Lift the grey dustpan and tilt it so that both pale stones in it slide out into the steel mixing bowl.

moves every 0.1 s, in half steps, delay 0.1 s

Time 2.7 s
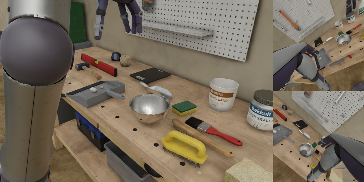C526 R487531406500600501568500573106t516488636i528615637m505616638r482616634 L413531433501600500432500427106t517512636i528385637m505384638r482384634

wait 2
Rr501490502
Rr504459498
Rr506431479
Rr505431459
Rr503458464
Rr501482474
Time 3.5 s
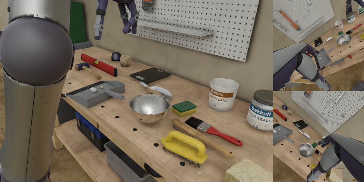C526 R487531406500600501568500573106t516488636i528615637m505616638r488549617 L413531433501600500432500427106t517512636i528385637m506384638r482384634

Rr500495488
Rr500497492
R498504507t500506501i499494501m500494500r500499496
R498510516501500502500t500511501i499489501m500488500
R495518530500500504500t500512501i499488500m500488500
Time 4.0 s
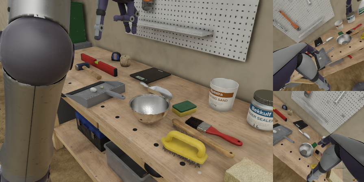C526 R486531406500600501568500573106t517489636i528613638m506615638r489531589 L413531433501600500432500427106t517512636i528385637m506384638r482384634

R492528546500500506500t500512500i499490500m500488500
R488540563501500508500t500511500i499490500m500488500
R487548576500500511500t500512500i499489500m500488500
R485552583500500511500t500512500i499490500m500488500
R486554585502500510500t500504500i499492500m500495500
